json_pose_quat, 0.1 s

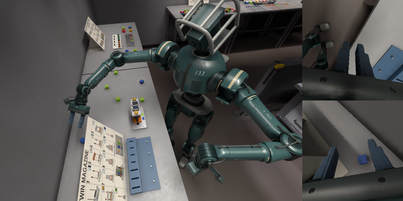R 697 -342 196, 68 31 -67, 42 -91 0, 54. L 422 302 172, 0 2 -100, 94 -34 -1, 12. Base. Camera 719 309 919, -47 -48 -74, -70 72 -1
{"right": {"position": [0.697, -0.342, 0.196], "rotation": [0.085, -0.892, -0.195, -0.398], "gripper": 0.054}, "left": {"position": [0.422, 0.302, 0.172], "rotation": [0.009, -0.819, -0.573, -0.007], "gripper": 0.012}, "base": [0.000, 0.000, 0.000]}

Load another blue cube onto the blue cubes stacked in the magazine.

{"right": {"position": [0.700, -0.346, 0.147], "rotation": [0.090, -0.886, -0.203, -0.406]}}
